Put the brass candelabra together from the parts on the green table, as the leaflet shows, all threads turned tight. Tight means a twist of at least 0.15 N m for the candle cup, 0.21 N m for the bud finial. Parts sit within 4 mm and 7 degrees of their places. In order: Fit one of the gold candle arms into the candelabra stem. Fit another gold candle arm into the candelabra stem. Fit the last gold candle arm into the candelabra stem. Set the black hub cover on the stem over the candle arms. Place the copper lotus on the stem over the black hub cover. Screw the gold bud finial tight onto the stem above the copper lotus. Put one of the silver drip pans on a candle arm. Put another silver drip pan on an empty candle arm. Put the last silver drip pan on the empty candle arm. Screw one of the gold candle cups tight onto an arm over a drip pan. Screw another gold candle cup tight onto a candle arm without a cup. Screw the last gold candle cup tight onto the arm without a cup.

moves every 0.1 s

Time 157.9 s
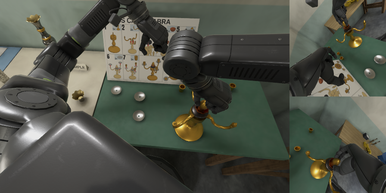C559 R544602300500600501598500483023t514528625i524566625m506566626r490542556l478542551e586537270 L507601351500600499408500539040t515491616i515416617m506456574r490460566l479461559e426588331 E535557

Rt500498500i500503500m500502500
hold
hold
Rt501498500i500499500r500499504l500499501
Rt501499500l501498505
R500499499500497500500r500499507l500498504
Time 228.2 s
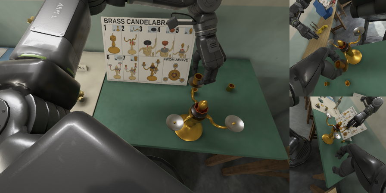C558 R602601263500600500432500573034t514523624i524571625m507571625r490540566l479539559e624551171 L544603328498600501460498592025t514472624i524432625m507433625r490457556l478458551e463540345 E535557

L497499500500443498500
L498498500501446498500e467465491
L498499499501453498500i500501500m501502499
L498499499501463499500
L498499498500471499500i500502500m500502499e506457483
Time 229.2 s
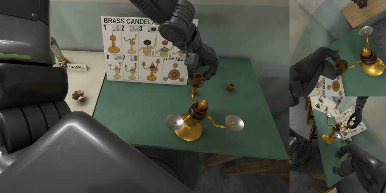C558 R602601263500600500432500573034t514523624i524571625m507571625r490540566l479539559e623551171 L543603327499600501400499493025t514472624i524432624m507434625r490457556l478458551e459505330 E535557

L498499500500483500500i500500501e495508506
L499500500500483500500e491518513
L499499501500482500500m499504498e491523515
L498499500500481500500i500501500
L498499499500469500500
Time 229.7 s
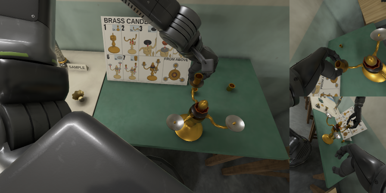C559 R602601263500600500432500573034t514523624i524571625m507571625r490540566l479539559e624551170 L543603327499600501408499461025t514472624i524432626m506434624r490457556l478458551e456512334 E535557

L499500499500455500500e523510505
L500499499501445499500e538512503
L499499498501442499500
L499499498501441500500m501502500e555500489
L499500498500440500500
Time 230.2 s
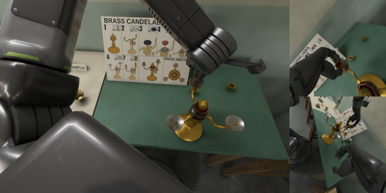C558 R602601263500600500432500573034t514523624i524571625m507571625r490540566l479539559e624551171 L543603327499600501475501403024t514472624i524432625m507435624r490457556l478458551e473515334 E535557

L500500498500440500500e550511488
L500500498500440500500i499502500m500499501r500502507l501502506
L500500499500440501500t501497501i499505500r500503511l501503509
L500499499500441501500i500505500m499499501r500502509
L500500499500449500500t501499500i500501500m499501500
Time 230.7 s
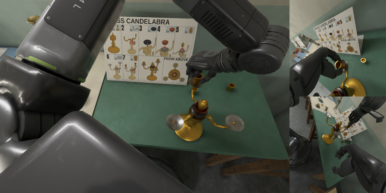C559 R602601263500600500432500573034t514523624i524571625m507571625r490540566l479539559e623550171 L543602327499600501568501426023t514472625i524434626m507434625r490460566l479461559e493522330 E535557

L500500499500461500500t501495498i499503499m499503499r500499500
L499500499500486500500t501490497i499505498m500505498r500500497l500500498
L498499499499510500500t501489497i499507498m500506498l501500497
L497499499499534499500t501491497i499506498m500504498r500500497
L497499500499549500500t500490497i499507498m500504498r500500497l501499497
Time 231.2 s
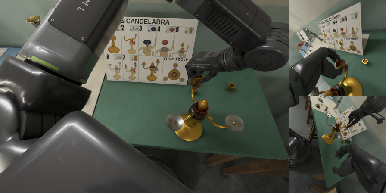C559 R602601263500600500432500573034t514523624i524571625m507571625r490540566l479539559e623550171 L543603326499600500565501424020t516470624i524434625m506436624r490459562l479461557e494524330 E535557

L497499500500557500500m500504499r500500497e473484507
L498499500500559500500r500500497l500500498
L497499500499559500500r500499497l500500498
L497499500499560500500e451496515
L498499500499559500500
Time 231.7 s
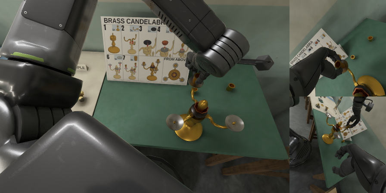C559 R602601263500600500432500573034t514523624i524571625m507571625r490540566l479539559e624551171 L543603327498600500473500404020t515470624i524434625m506436625r490459558l479460553e477519335 E535557

L498498500500559499500r500499498l500499498e443504513
L498499501499558499500
L498499501499557499500e448507507
L498499501499551500500r499499499l500499499
L498498500500541499500e479492496
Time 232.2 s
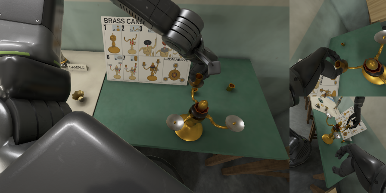C559 R602601263500600500432500573034t514523624i524571625m507571625r490540566l479539559e624551170 L543603327498600500410498456020t515470624i524434625m506435625r490458556l478459551e454521339 E535557

L498499500500533499500
L499498501500530499500e491499499
L499499501499530500500e489518507
L500499501499531500500e488536513
L499499501499531499500t499494499i499505499m500503499e487548515
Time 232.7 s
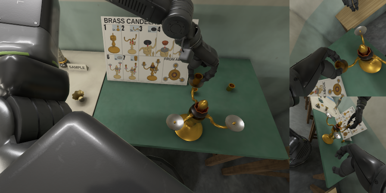C559 R602601263500600500432500573034t514523624i524571625m507571625r490540566l479539559e624551171 L544603327498600500401498512020t515470624i524435625m506435625r490457556l478459551e448525341 E535557

L499498501500532499500e493550513
L499499501500538500500m500502499
L500499501500545500500t499493498m500503499
L500499501500551500500t499492497i498506498
L500500501500555500500t500491497i498507498m500505498
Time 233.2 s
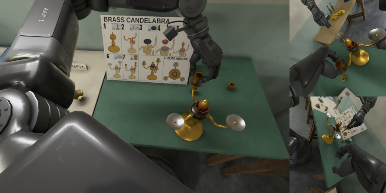C559 R602600263500600500432500573034t514523624i524571625m507571625r490540566l479539559e624550170 L543602327499600501432499574021t515470624i524434625m506435625r490457556l478459551e452544345 E535557

L500499500500558500500t500490497e549516500
L501499500499559500500i499508498
L501499499500559500500e556502491
L500499499500559500500t499492498i499507498m500504499
L500499499501559500500t499491497i499507498e552496485
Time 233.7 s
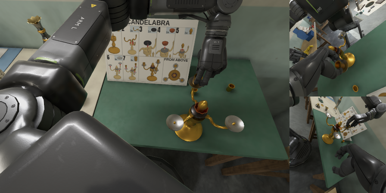C558 R602602263500600500432500573034t514523624i524571625m507571625r490540566l479539559e624551170 L544603327500600500513500599020t515470624i524434625m506435625r490457556l478459551e476551343 E535557

L500500498501559500500e548492484
L500499498501559500500t500490497e543476481
L499499499501559501500e535475481
L499499499501553501500t500495499i499503499m500501499
L499500499501542500500t499500500i499500500m500500499e517491490
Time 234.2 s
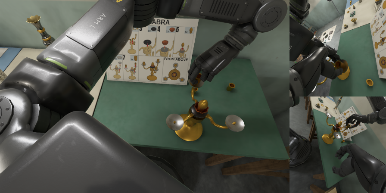C559 R602601263500600500432500573034t514523624i524571625m507571625r490540566l479539559e623551171 L544603327499600499592502539021t516471624i524434625m506436625r490457556l478459551e494543336 E535557

L499499499501526500500t499501500i500499500m500499500
L498499500501512500500t499501500i500499500m500498501
hold
Lm500499500
hold
hold
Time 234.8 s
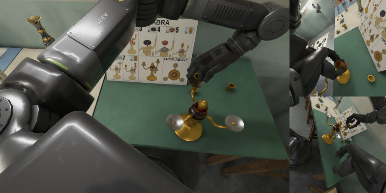C558 R602601263500600500432500573034t514523624i524571625m507571625r490540566l479539559e623551171 L544603327499600500597501524024t515472624i524432625m506434625r490457556l478459551e496542335 E535557

L499499500501499500500
L499499500501489499500
L499499500501477499500
L498499501500461499500e487505508
L499499501500450500500
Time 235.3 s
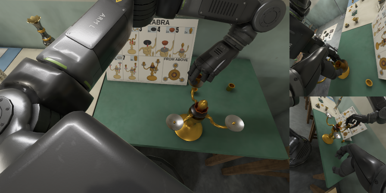C558 R602601263500600500432500573034t514523624i524571625m507571625r490540566l479539559e623551171 L544603327499600501587500549024t515472624i524432625m506434625r490457556l478459551e494543336 E535557

L498499502500443500500e472504514
L498499502500442500500
L498499501501442499500e456499516
L498499501501441499500e450495514
L498498501500441499500
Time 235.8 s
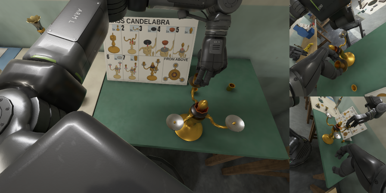C558 R602602263500600500432500573034t514523624i524571625m507571625r490540566l479539559e624551171 L544604328498600501499499600025t515472624i524432625m506433625r490457556l478459551e476545343 E535557

L497497501500441499500e445489508
L497500501500442499500
L497499500501442499500i500501500e452479499
L497499500501446499500
L497499499501448499500m500501500
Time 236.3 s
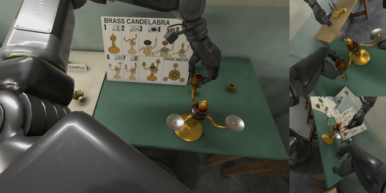C559 R602601263500600500432500573034t514523624i524571625m507571625r490540566l479539559e624551171 L544603328498600501418498557025t515472624i524432626m506433625r490457556l478459551e453536344 E535557

L498498499500457499500i500502499e486461488
L498498499500467499500
L499499500500474500500i500502499
L499499499500477500500
L499499500500477500500e526448473
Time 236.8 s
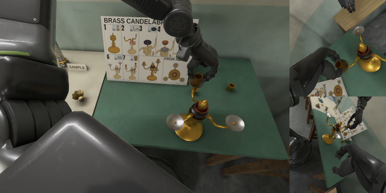C559 R602601263500600500432500573034t514523624i524571625m507571625r490540566l479539559e624551171 L543603327499600500401499513024t515472624i524433625m506433625r490457556l478459551e452518338 E535557

L498499499500478500500e528451471
L497499499500480500500i499501500e519470480
L498500499500481500500i499502500e503496497
L498500500500481500500e493512509
L498500501500481500500e490520514
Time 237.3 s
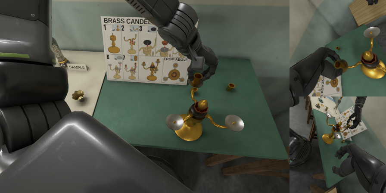C558 R602601263500600500432500573034t514523624i524571625m507571625r490540566l479539559e623551171 L543603327499600500403499476025t515472624i524433625m506432625r490457556l478459551e457507332 E535557

L498499501500481500500e492521514
L499499500500479500500m500502499e496522513
L499499500501468500500i499502500m500502499e508523512
L498500499501455500500
L498499499501445500500e544502497
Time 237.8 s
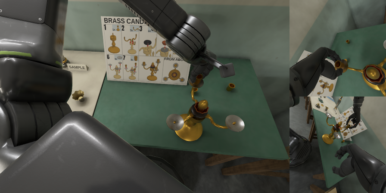C559 R602601263500600500432500573034t514523624i524571625m507571625r490540566l479539559e624551171 L543603327499600500428499430024t515472624i524432625m506433625r490457556l478459551e459517337 E535557

L499500499501442500500
L499500499501441500500e557495485
L499500499501441500500
L499499499501441500500m500502500
L499499499500441500500t500500501i500501500m500500501r500502510l501502508e540519493
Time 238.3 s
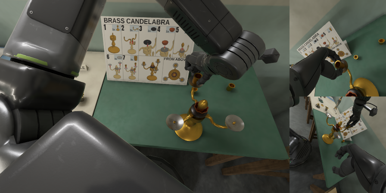C559 R602601263500600500432500573034t514523624i524571625m507571625r490540566l479539559e623551171 L543603327499600501518501402024t515472624i523433625m506434625r490457556l478459551e484517332 E535557

L499499499500441500500t500497501m500499500l501502509
L499499500500442500500i501500500
L499499500501452500500t500495500
L499499500501465500500t501496498i500503499m500503499
L499499500501489500500t503491497i499506499m500505499r500500497l500500498
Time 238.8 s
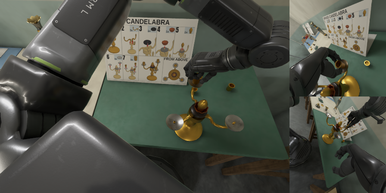C558 R602601263500600500432500573034t514523624i524571625m507571625r490540566l479539559e623551171 L543603326499600501583501444022t513470624i524433625m506434625r490459566l479461560e496526330 E535557

L498499501500512500500t504487496i498508498m500507498
L498499501499535500500m500505499l501500497e488488502
L498499501499550500500r500500497l501499497
L498499501500557500500m500503499
L498499501500558500500r500500497l500500498e464489512
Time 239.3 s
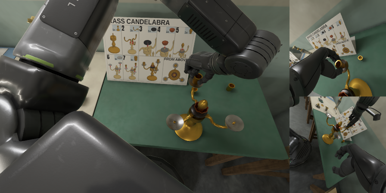C558 R602601263500600500432500573034t514523624i524571625m507571625r490540566l479539559e624551171 L543603327499600501529501404020t515470624i523433625m506437624r490459561l479460555e489522332 E535557

L498499501499559500500t501488496r500499497l500500498
L499499501499559500500e451495514
L499499501499558499500r500499497l500499498
L499499501499558499500e444503512
L499499500499558500500
